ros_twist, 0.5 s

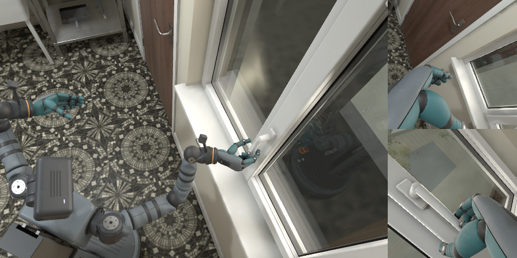R 491 -545 1218, 83 -55 -3, -54 -83 15, 26, tips 15 12 125, 16 63 122, 6 43 75, -10 40 66, -21 39 59. L 356 102 1224, 23 -95 -22, -86 -30 41, 96, tips 15 12 123, 21 -106 124, 4 -106 125, -13 -107 122, -28 -104 102. Camera -14 -456 2147, 46 13 -88, 40 -91 8

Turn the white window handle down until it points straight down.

right_twist: {linear: {x: -0.107, y: 0.046, z: 0.001}, angular: {x: 0.00, y: 0.00, z: -0.02}}
right_gripper: {position: 0.036}
right_thumb: {thumb_x: 0.000, thumb_y: 0.000, thumb_z: 0.000}
right_index: {index_x: 0.001, index_y: 0.030, index_z: 0.006}
right_middle: {middle_x: 0.000, middle_y: 0.001, middle_z: -0.004}
right_ring: {ring_x: 0.000, ring_y: 0.000, ring_z: 0.000}
right_little: {little_x: 0.000, little_y: 0.000, little_z: 0.000}
left_twist: {linear: {x: -0.003, y: -0.013, z: 0.001}, angular: {x: 0.00, y: 0.00, z: -0.02}}
left_gripper: {position: 0.096}
left_thumb: {thumb_x: 0.000, thumb_y: 0.000, thumb_z: 0.000}
left_index: {index_x: 0.000, index_y: 0.000, index_z: 0.000}
left_middle: {middle_x: 0.000, middle_y: 0.000, middle_z: 0.000}
left_ring: {ring_x: 0.000, ring_y: 0.000, ring_z: 0.000}
left_little: {little_x: 0.000, little_y: 0.000, little_z: 0.000}
